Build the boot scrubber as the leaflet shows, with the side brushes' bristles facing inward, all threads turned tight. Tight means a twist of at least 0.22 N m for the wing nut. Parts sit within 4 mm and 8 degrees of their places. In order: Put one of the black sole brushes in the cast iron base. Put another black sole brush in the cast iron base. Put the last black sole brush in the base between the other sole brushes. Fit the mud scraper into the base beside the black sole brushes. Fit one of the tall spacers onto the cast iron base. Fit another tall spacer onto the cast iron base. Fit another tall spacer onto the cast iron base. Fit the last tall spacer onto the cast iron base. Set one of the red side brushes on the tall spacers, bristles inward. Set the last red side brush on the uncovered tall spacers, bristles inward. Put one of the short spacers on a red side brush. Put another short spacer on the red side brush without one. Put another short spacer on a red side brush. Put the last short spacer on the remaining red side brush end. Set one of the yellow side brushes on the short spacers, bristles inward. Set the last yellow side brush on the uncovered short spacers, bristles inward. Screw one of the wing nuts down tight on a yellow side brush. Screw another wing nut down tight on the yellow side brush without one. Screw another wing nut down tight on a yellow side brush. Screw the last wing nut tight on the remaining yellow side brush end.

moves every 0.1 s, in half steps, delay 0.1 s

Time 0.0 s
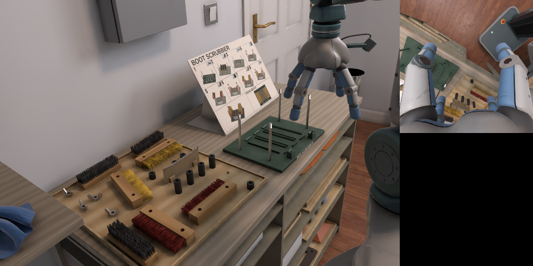C527 R565580436500600500421500439160t500407658i593500658m500593658r407500658e579509365

hold
B500500498
B500500491
B500500482
B500500473
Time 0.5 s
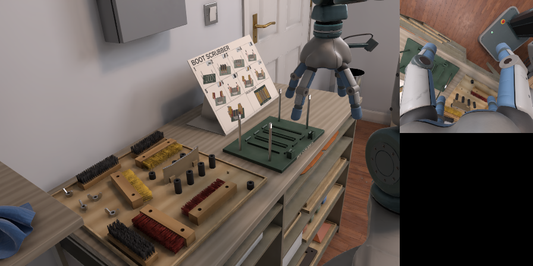C527 R567580436500600500419500441160t500407658i593500658m500593658r407500658e580509365

B500500466
R503500500 B500500458
B500500451
B500500444
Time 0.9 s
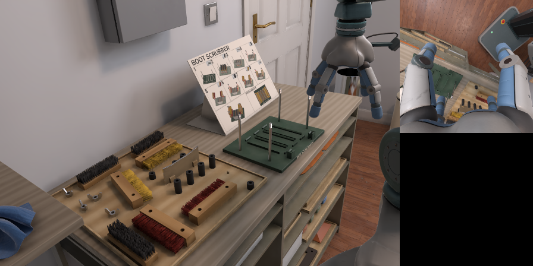C527 R579581436500600500414500448160t500407658i593500658m500593658r407500658e585509364

B500500438
B500500433
B500500429
B500500426
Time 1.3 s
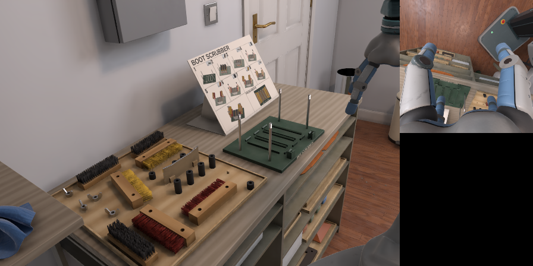C527 R605581431500600500405500468160t500407658i593500658m500593658r407500658e594509360

B500500423
R501500499 B500500420
B500500419
B500500419
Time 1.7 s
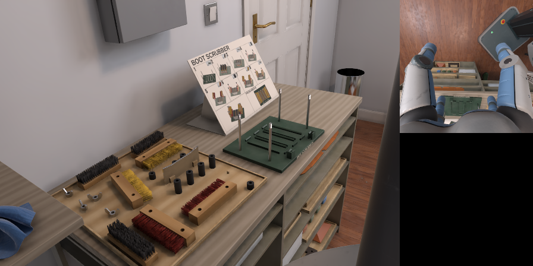C527 R628581421500600500401500489160t500407658i593500658m500593658r407500658e604509353

B500500420
B500500422
B500500425
B500500429
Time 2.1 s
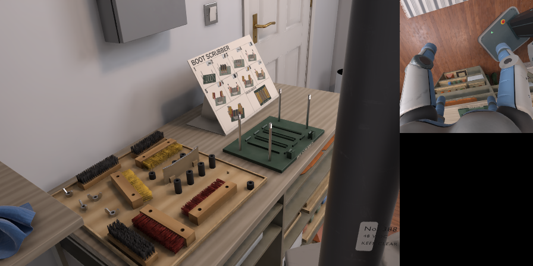C527 R655581401500600500401500516160t500407658i593500658m500593658r407500658e613509344

B500500433
B500500438
R499500501 B500500444
B500500451
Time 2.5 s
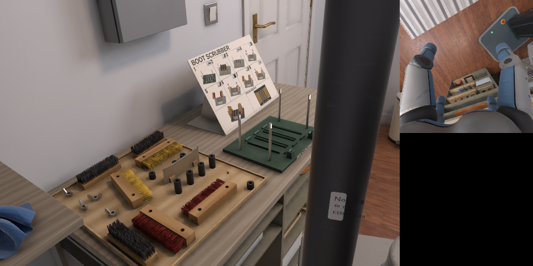C527 R670581384500600500406500534160t500407658i593500658m500593658r407500658e618509334

B500500459
B500500466
B500500474
R499500501 B500500482
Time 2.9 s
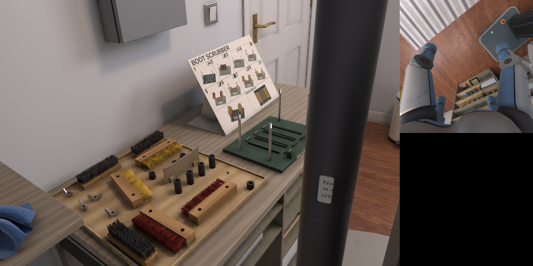C527 R678581369500600500412500547160t500407658i593500658m500593658r407500658e620509328

R498500504 B500500491
B504500498
B517500501
R501500501 B532500501
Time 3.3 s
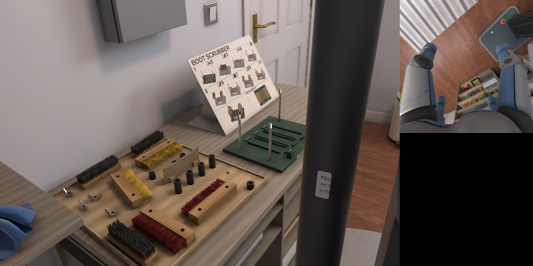C527 R680580368500600500413500549160t500407658i593500658m500593658r407500658e621509327

B541500501
B542500501
B534500500
B519500500
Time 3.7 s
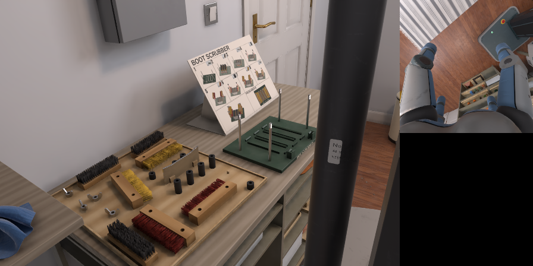C527 R689581384500600500413500549160t500407658i593500658m500593658r407500658e629509341

B506500502
B500500507
B500500515
B502500524
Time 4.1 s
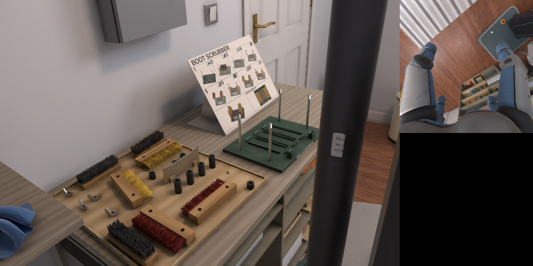C527 R690580387500600500412500548160t500407658i593500658m500593658r407500658e631509346

B502500531
B502500537
R499500501 B502500543
B503500549
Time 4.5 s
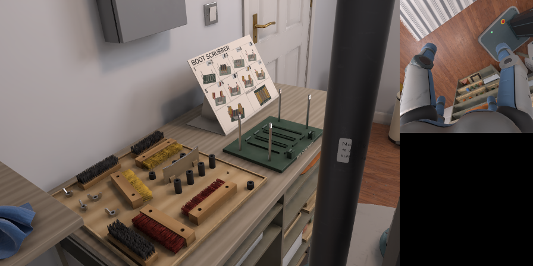C527 R684580399500600500408500539160t500407658i593500658m500593658r407500658e630509351

B503500555
B504500560
B504500565
B504500570
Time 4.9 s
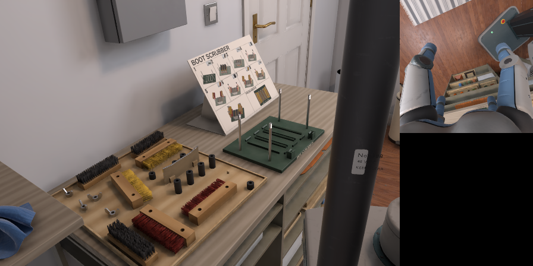C527 R671581418500600500402500522160t500407658i593500658m500593658r407500658e627509360

B505500574
B505500576
R499500501 B505500579
B505500581
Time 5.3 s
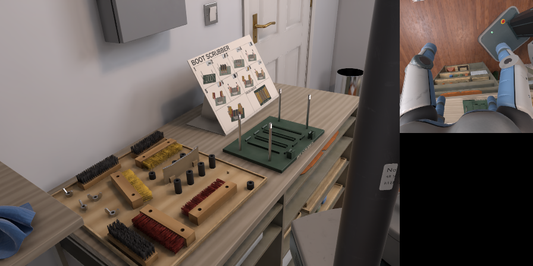C527 R650581438500600500400500499160t500407658i593500658m500593658r407500658e621509372

B505500582
B505500583
B505500583
B505500582
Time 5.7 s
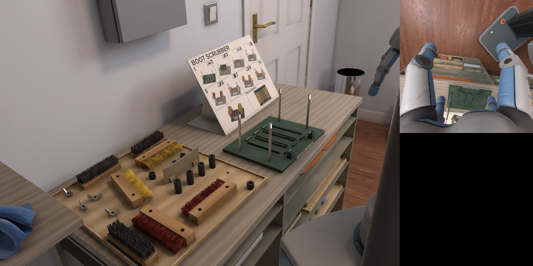C527 R626581453500600500403500477160t500407658i593500658m500593658r407500658e611509383

B505500580
B505500578
B505500575
B505500571
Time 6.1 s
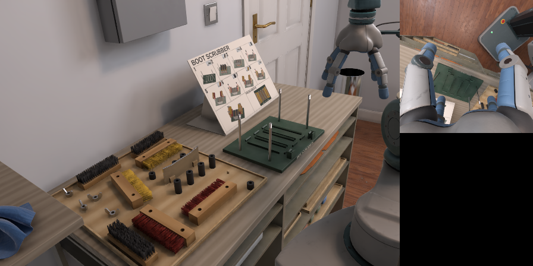C527 R593581463500600500413500451160t500407658i593500658m500593658r407500658e599509390

B505500567
B504500562
B504500557
B503500551
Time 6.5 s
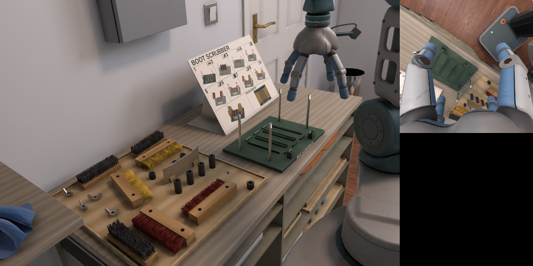C527 R567581465500600500424500435160t500407658i593500658m500593658r407500658e587509395

R501500501 B503500544
B503500537
B502500531
B501500525
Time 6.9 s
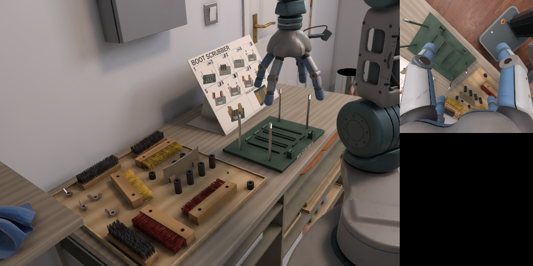C527 R551581463500600500433500425160t500407658i593500658m500593658r407500658e579509396

B501500517
R503500500 B501500509
B503500502
B514500499
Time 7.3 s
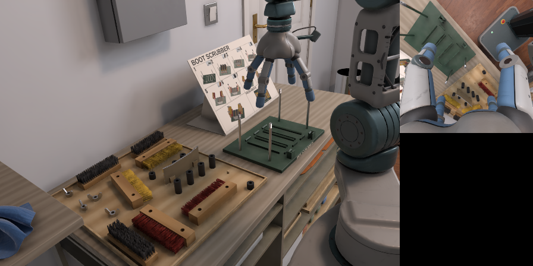C527 R545581462500600500437500422160t500407658i593500658m500593658r407500658e576509396

R499500501 B527500499
B535500501
B532500502
B519500502
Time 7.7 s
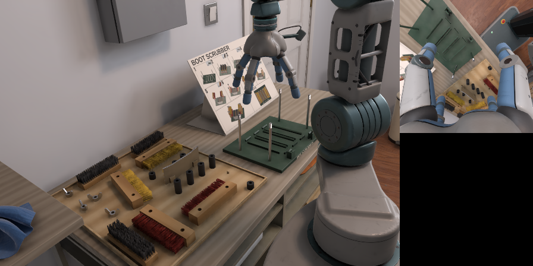C527 R536581470500600500436500423160t500407658i593500658m500593658r407500658e568510403

hold
hold
hold
hold
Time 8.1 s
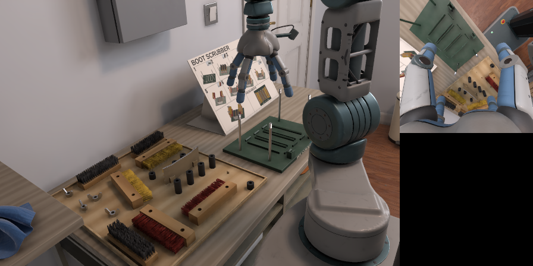C527 R534580471500600500437500422160t500407658i593500658m500593658r407500658e564509406

hold
B500500500
R500494500
R500480500e500482500
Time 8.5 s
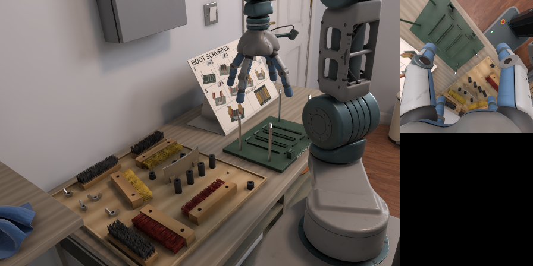C527 R534580471500600500437500422160t500407658i593500658m500593658r407500658e564509406

R500464500e500464500
R500454500e500454500
R500458500e500456500
R500468500e500462500
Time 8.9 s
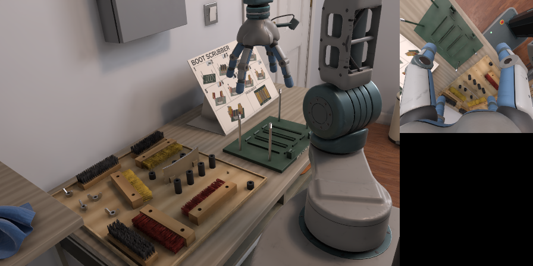C527 R534573471500600500437500422160t500407658i593500658m500593658r407500658e564504406

Re500478500
R500496500
hold
hold
hold
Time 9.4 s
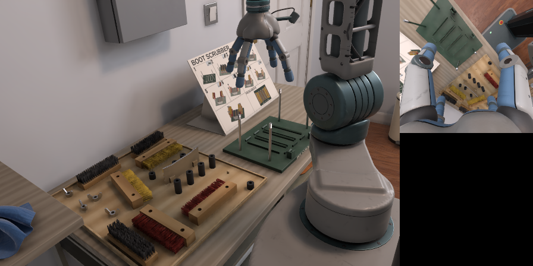C527 R534570471500600500437500422160t500407658i593500658m500593658r407500658e564498406

hold
Ri505500498r495500498
Ri515500493r485500493
Ri525500485r475500485
hold
Ri514500490r486500490
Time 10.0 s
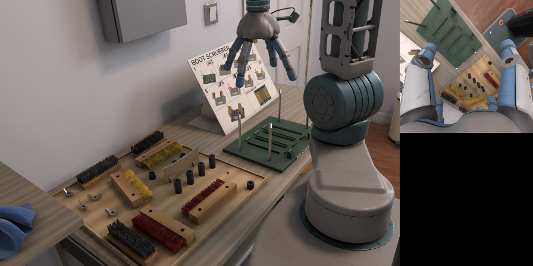C527 R534570471500600500437500422160t500407658i606500652m500593658r394500652e564498406

Ri510500491r490500491
Ri507500494r493500494
hold
R497502500t500506500m500494500
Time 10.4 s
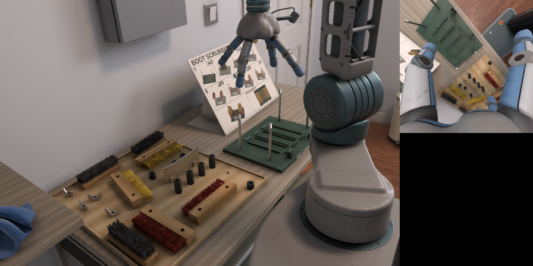C527 R534570471500600500437500422160t500407658i622500640m500593658r378500640e564498406

R489506502500506500500t500512500m500488500
R477512502499514501500t500512500
R461520505500522503500t500511499m500489499
R449526508500530503500t500511500m500489500
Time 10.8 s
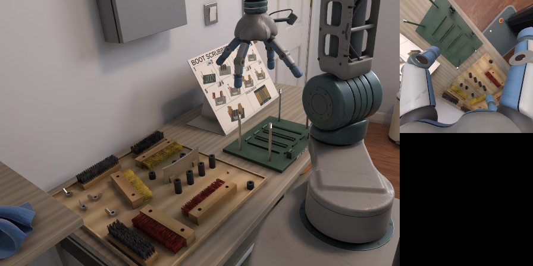C527 R532571472500600500433500426147t500418658i624500638m500583658r376500638e563499407

R441530509498534504500t500511500m500489500
R436532509498536504500t500512500m500488500
R436534509500538506500t500511500m500489500
R436534509500536506500t500511500m500489500
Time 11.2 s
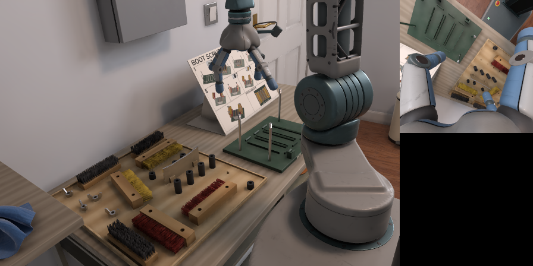C527 R520577473497600499417497444121t500431658i624500638m500571658r376500638e556499412

R436532509498536504500t500512500m500489500
R436532509498536504500t500512500m500489500
R436532509497538505500t500512500m500489500
R436532509497538505500t500512500m500488500
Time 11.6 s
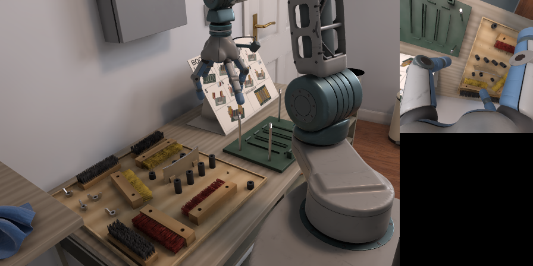C527 R506584475494600499405494468094t500446658i624500638m500558658r376500638e547500418

R437532510498536504500t500512500m500488500
R436534509498536504500t500512500m500488500
R436534509497536505500t500513500m500487500
R437534510496536504500t500506500m500487500
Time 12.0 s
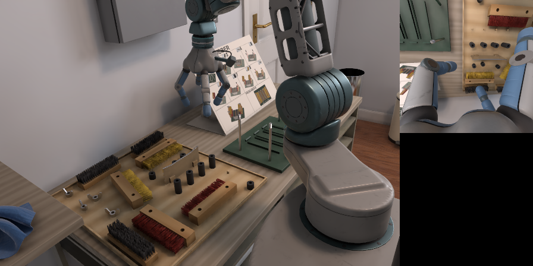C527 R494590477492600499401492492069t500459658i624500638m500546658r376500638e538502423

R437532510496538504500t500505500m500494500
R436532509497538505500m500494500
R436532509497536505500t500504499i499500501m500495498r501500501
R436534509496536504500t500508497i495500504m500488496r505500504
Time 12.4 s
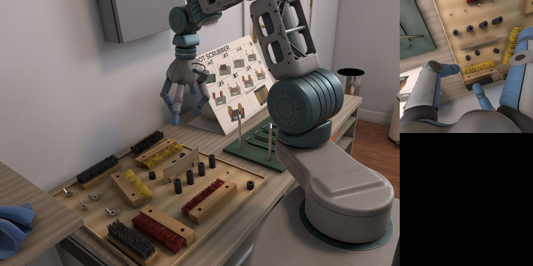C527 R480597479488599498403489520047t500468658i624500638m500534658r376500638e528506429

R436534509496536504500t500500499i500500501m500498500r500500501
R436534512496536504500t500498501i501500499r499500499
R434538522496532504500
R430546536496528504500
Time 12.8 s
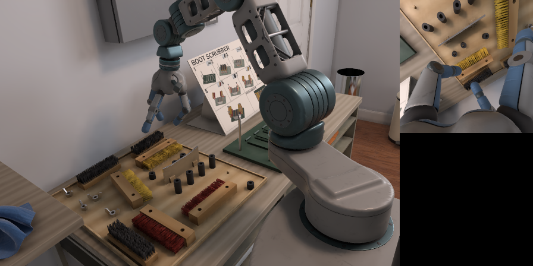C527 R464606481485599498413488549038t500471656i623500639m500528657r377500639e517511434

R432550547497518503500
R440548553500510503500
R452542554
R462536547
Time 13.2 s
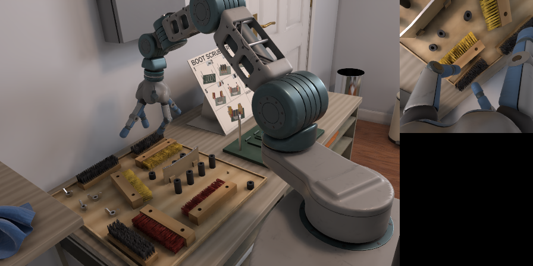C527 R452614489484599497421489561041t500470658i624500638m500530658r376500638e505524443

R475530533
R488524516
R495514507
hold
